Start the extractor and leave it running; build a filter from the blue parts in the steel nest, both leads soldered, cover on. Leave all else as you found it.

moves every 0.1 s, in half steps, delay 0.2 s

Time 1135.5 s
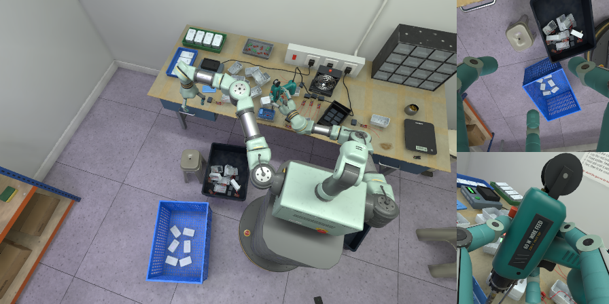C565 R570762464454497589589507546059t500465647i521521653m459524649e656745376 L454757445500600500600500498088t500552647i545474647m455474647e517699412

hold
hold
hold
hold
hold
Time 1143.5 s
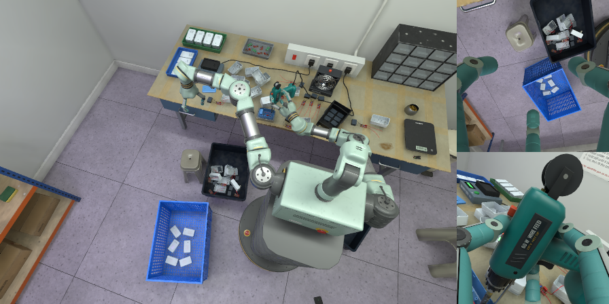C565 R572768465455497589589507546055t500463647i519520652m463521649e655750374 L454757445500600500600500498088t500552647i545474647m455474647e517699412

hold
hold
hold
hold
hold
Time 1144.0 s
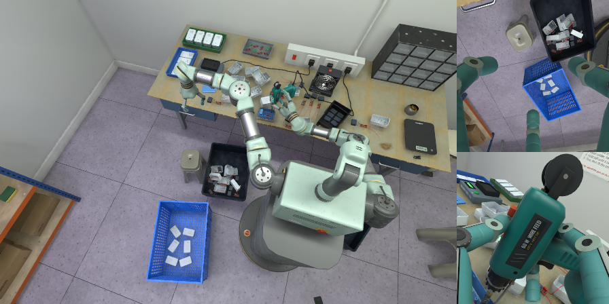C565 R572768465455497589589507546055t500463647i519520652m463521649e655750374 L454757445500600500600500498088t500552647i545474647m455474647e517699412

R502496495
R502494495
R502490495
R501486497
R501478497
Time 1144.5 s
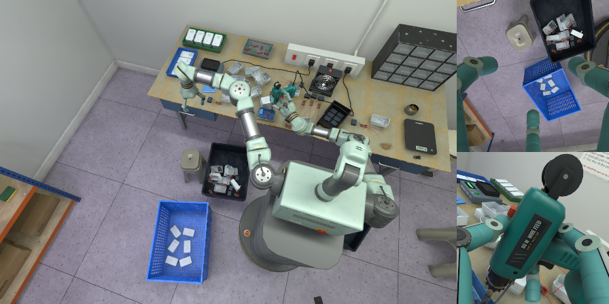C565 R572768465454497589589507546055t500463647i519520652m463521649e656749374 L454757445500600500600500498088t500552647i545474647m455474647e517699412

R501468497
R500460494
R496456489
R491458482
R487458477
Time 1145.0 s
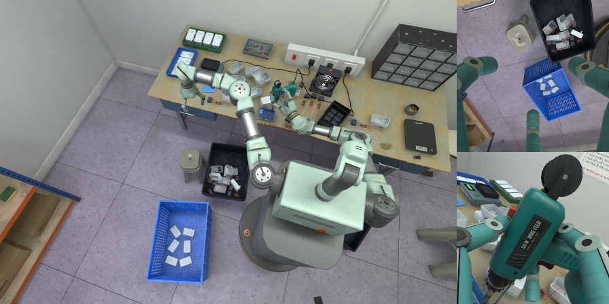C565 R572763464454497589589507546055t500463647i519520652m463521649e657746375 L454757445500600500600500498088t500552647i545474647m455474647e517699412

R484462474
R483464472
R486470475
R488476481
hold
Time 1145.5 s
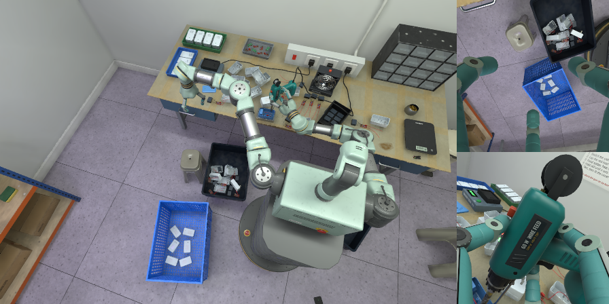C565 R569757461455497589589507546055t500463647i519520652m463521649e657743376 L454757445500600500600500498088t500552647i545474647m455474647e517699412

hold
hold
hold
hold
hold
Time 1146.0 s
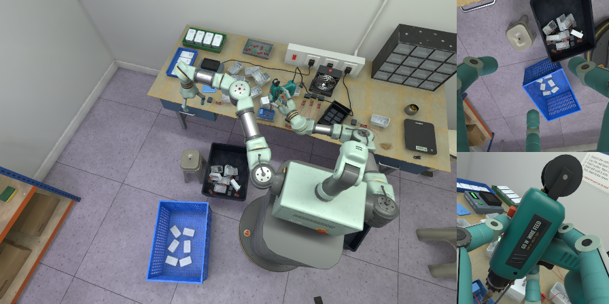C565 R568755459455497589589507546055t500463647i519520652m463521649e657742376 L454757445500600500600500498088t500552647i545474647m455474647e517699412

hold
hold
hold
hold
hold
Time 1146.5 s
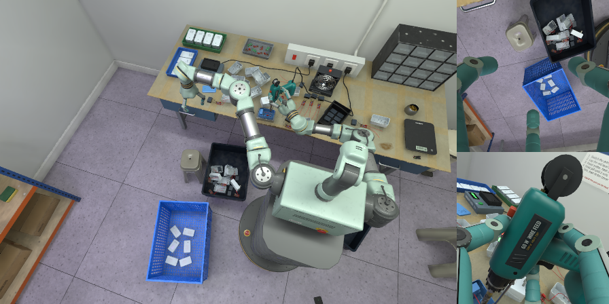C565 R568755459454497589589507546055t500463647i519520652m463521649e657742376 L454757445500600500600500498088t500552647i545474647m455474647e517699412

hold
hold
hold
hold
hold
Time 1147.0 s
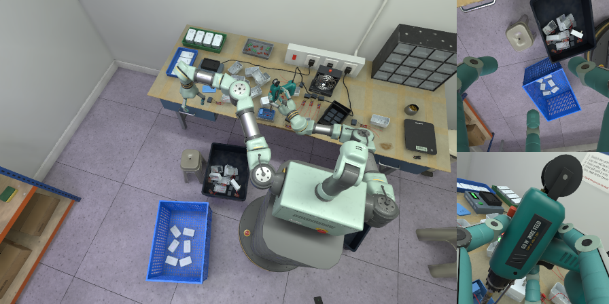C565 R568755459454497589589507546055t500463647i519520652m463521649e657742376 L454757445500600500600500498088t500552647i545474647m455474647e517699412

R502494495
R502486495501500502500
R504476494500502504500
R506458493497506508500
R510444492493508511500
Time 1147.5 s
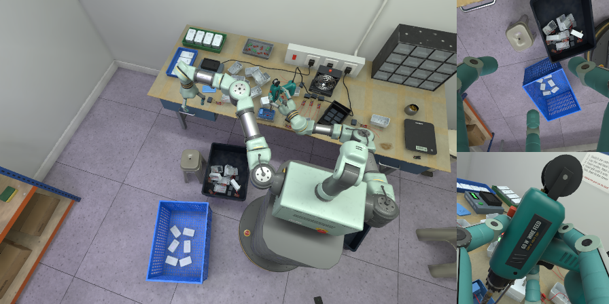C565 R568754459455497589589508545055t500463647i519520652m463521649e658742376 L454757445500600500600500498088t500552647i545474647m455474647e517699412

R517428489492512518500
R524418485491516522500
R533410479491520527500
R540408476489522532500
R550410473490524536500
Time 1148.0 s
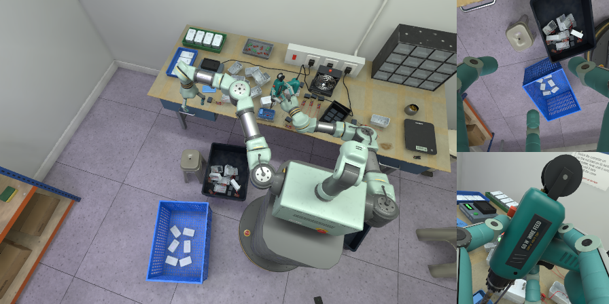C565 R572742457463497593591521537055t500463647i519520652m463521649e659738377 L454757445500600500600500498088t500552647i545474647m455474647e517699412

R557416470489524538500
R564426465491526540500
R569436463491526540500e501540487
R573448462494526541500
R575458461496526540500
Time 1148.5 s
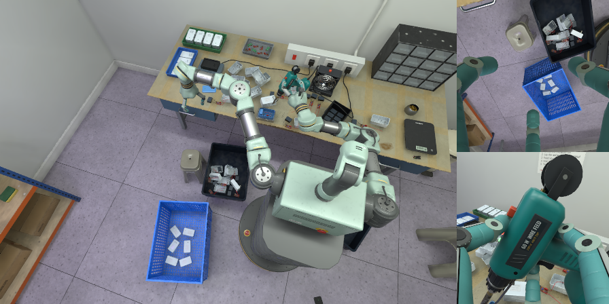C565 R583726452480497598586547519055t500463647i519520652m463522649e661742376 L454757445500600500600500498088t500552647i545474647m455474647e517699412

R579468460498528541500
R581478459501528542500
R583486458503528542500
R583492458503528542500
R584494457505528541500
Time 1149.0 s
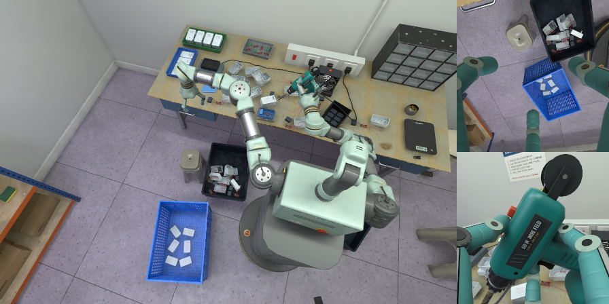C565 R597721445497497600573568504055t500463647i519520652m463522649e661751372 L454757445500600500600500498088t500552647i545474647m455474647e517699412

R584496457505528543500
R586496457505528543500
R584496457505528543500
R584500457505526541500
R581506459504526539500
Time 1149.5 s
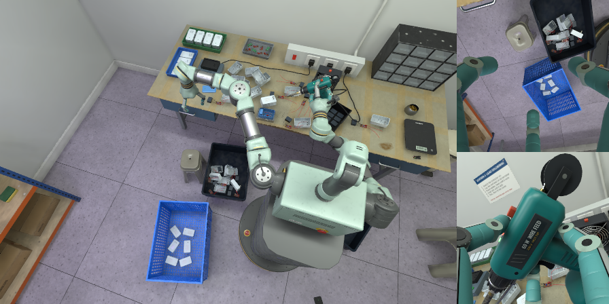C565 R615720437517496598550586495055t500463647i519520652m463522649e658764366 L454757445500600500600500498088t500552647i545474647m455474647e517699412

R579520460505526537500
R578534462505524535500
R572552464508522531500
R568568466507520529500
R563586468508520527500
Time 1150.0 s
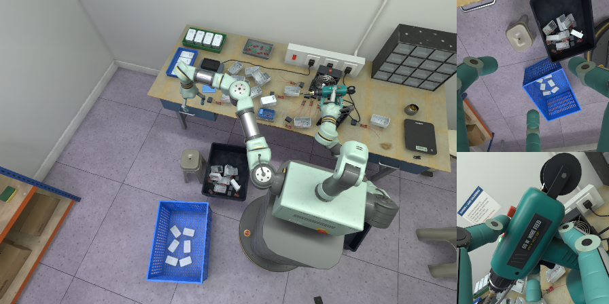C565 R632725429536500593523597491055t500463647i520520652m464522649e655777357 L454757445500600500600500498088t500552647i545474647m455474647e517699412

R559600469508518522500
R551610472510516520500
R548612475508514516500
R539610479506510515500
R534606483505508513500
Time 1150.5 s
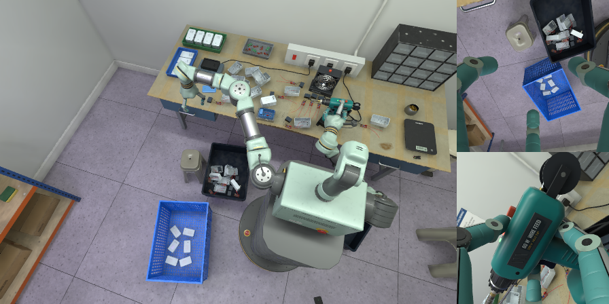C565 R644745424546502589506600495055t500463647i520519652m464523649e662789341 L454757445500600500600500498088t500552647i545474647m455474647e517699412

R525598486504506509500
R517590489502506506500
R510578492501504504500
R506564493
R503550497
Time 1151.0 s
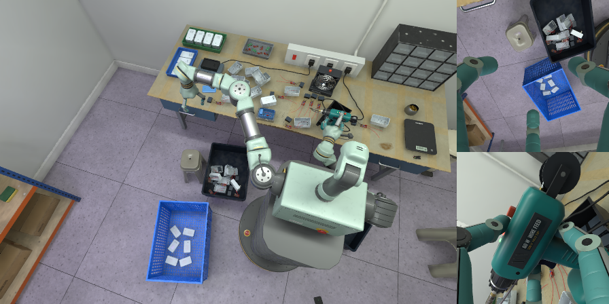C565 R649765421551502586499600497055t500463647i521519653m464523649e666795328 L454757445500600500600500498088t500552647i545474647m455474647e517699412

R501536497
R501522497
R501512497
hold
hold
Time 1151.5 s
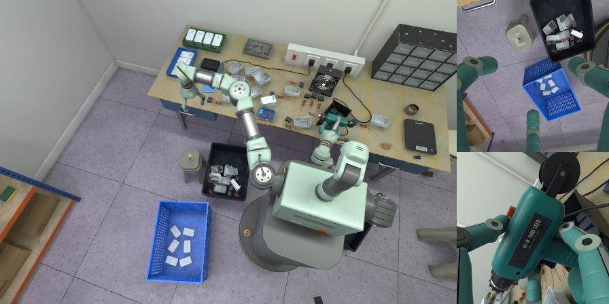C565 R649773421551503586499600498055t500463647i521519653m465523649e667796325 L454757445500600500600500498088t500552647i545474647m455474647e517699412

hold
hold
hold
hold
hold
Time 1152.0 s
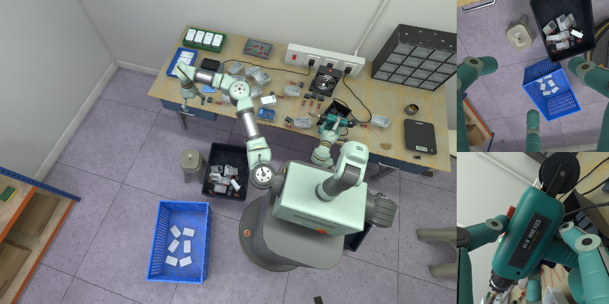C565 R649774421551503586499600498055t500463647i521519653m465523649e667796325 L454757445500600500600500498088t500552647i545474647m455474647e517699412

hold
hold
hold
hold
hold
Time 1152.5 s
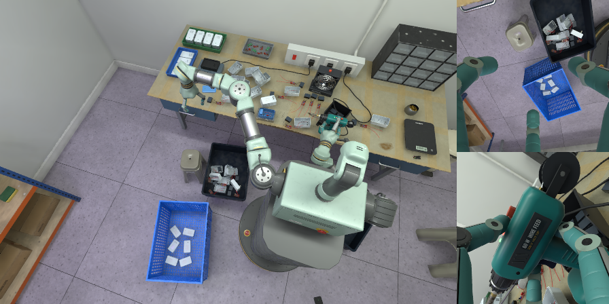C565 R649774421551503586499600498055t500463647i521519653m465523649e667796325 L454757445500600500600500498088t500552647i545474647m455474647e517699412

hold
hold
hold
hold
hold
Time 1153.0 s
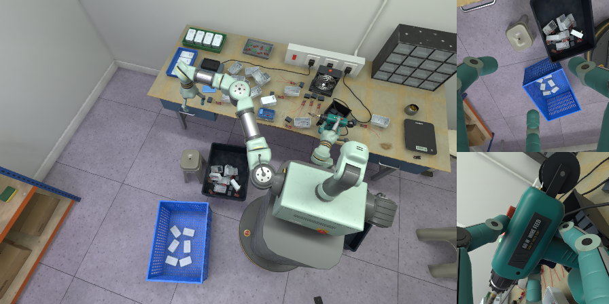C565 R649774421551503586499600498055t500463647i521519653m465523649e667796325 L454757445500600500600500498088t500552647i545474647m455474647e517699412

hold
hold
hold
R501500497501500502500
R499506498503500503500
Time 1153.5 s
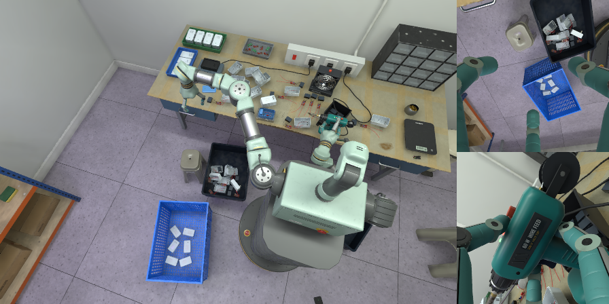C565 R649774421551503586499600498055t500463647i521519653m465523649e667796325 L454757445500600500600500498088t500552647i545474647m455474647e517699412

R498514501504500505500
R498522501507500506500
R498528501
R499534498504500505500e502500495
R501536497
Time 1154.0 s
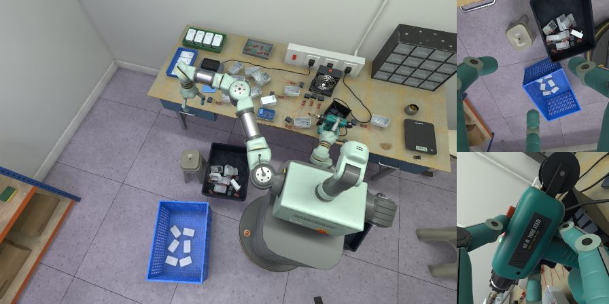C565 R648777422551502586496600500055t500463647i521519653m465523649e667797324 L454757445500600500600500498088t500552647i545474647m455474647e517699412

R501536497
R501530497
R501524497
R501516497
R501512497
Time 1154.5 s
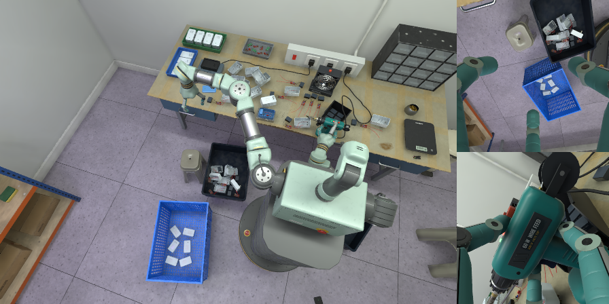C565 R648784422551502586495600501055t500463647i521519653m465523649e667797322 L454757445500600500600500498088t500552647i545474647m455474647e517699412

R501508497
R501506497
hold
hold
R499500498
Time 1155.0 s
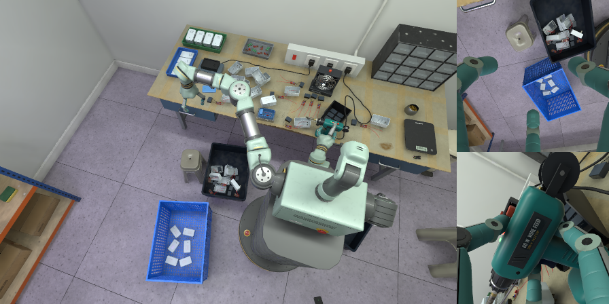C565 R649786422551501586495600501055t500463647i521519653m465523649e667797321 L454757445500600500600500498088t500552647i545474647m455474647e517699412

hold
hold
hold
hold
hold
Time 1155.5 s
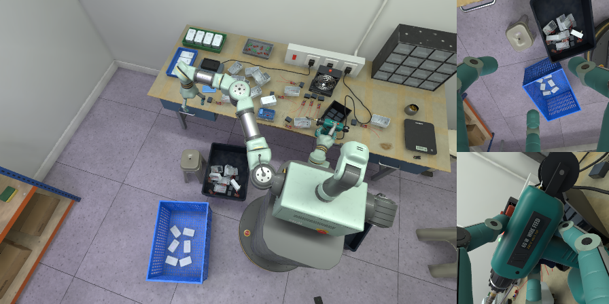C565 R648786422551501586495600501055t500463647i521518653m465522649e667797321 L454757445500600500600500498088t500552647i545474647m455474647e517699412

hold
hold
hold
hold
hold
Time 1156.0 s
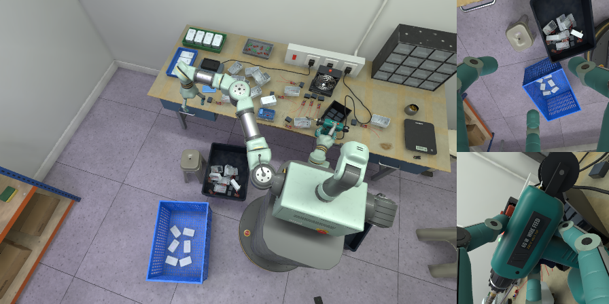C565 R648786422551501586495600501055t500463647i521518653m465522649e667797321 L454757445500600500600500498088t500552647i545474647m455474647e516699412

hold
hold
hold
hold
Rt500512497i491490496m508493498
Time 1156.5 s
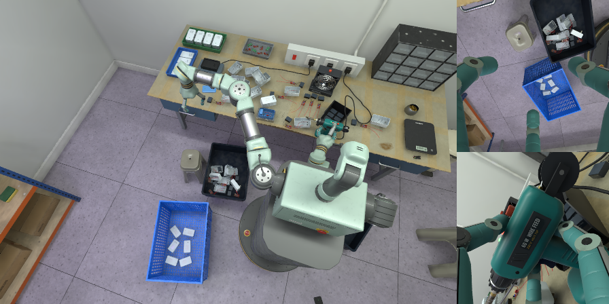C565 R648786422551501586495600501055t500463647i521518653m465522649e667797321 L454757445500600500600500498088t500552647i545474647m455474647e516699412

Rt500503499i497497499m502498499
Rt500499500i501500500m499500500
Rt500498500i502501500m499501500
Rt500497500i503502499m499502500
R501498497t500497500i502502499m499502500
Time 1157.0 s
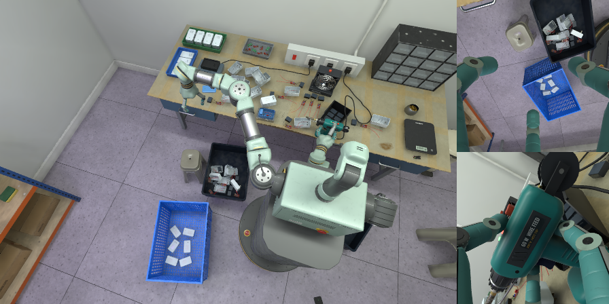C565 R648787422551502586495600501061t500460648i524519653m461523650e667797321 L454757445500600500600500498088t500552647i545474647m455474647e517699412

Rt500489499i511505494m494504497
Rt500483499i525511492m488507497
Rt500479499i527512494m485508497
Rt500488500i518507498m491504499
Rt500497500i507502500m498500500
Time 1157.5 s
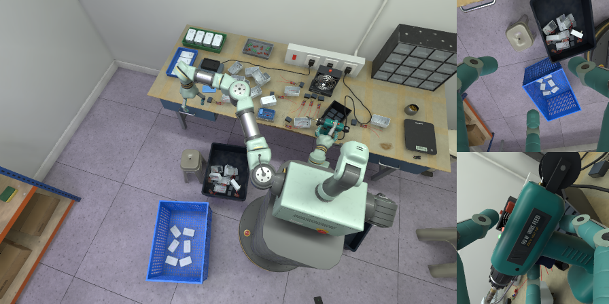C565 R648787422551502586495600501095t500442647i544527646m451529647e667797321 L454757445500600500600500498088t500552647i545474647m455474647e517699412

Rt500504500m502498500
Ri499499501
Rt500503500i499499500
hold
hold
